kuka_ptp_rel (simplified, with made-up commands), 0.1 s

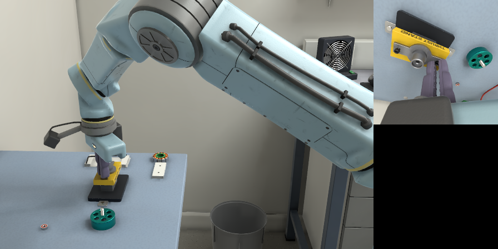R joints 5 54 -41 84 22 67 68, 581 -286 64, 0 0 -100, -60 80 0, 5. Torso joints 534. Base. Camera 360 487 502, 6 -92 -40, -100 -6 -1

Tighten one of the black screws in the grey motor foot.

PTP_REL {A1 0.03, A2 -0.13, A3 0.15, A4 0.17, A5 0.03, A6 -0.18, A7 -0.31}
GRIP(15.0)
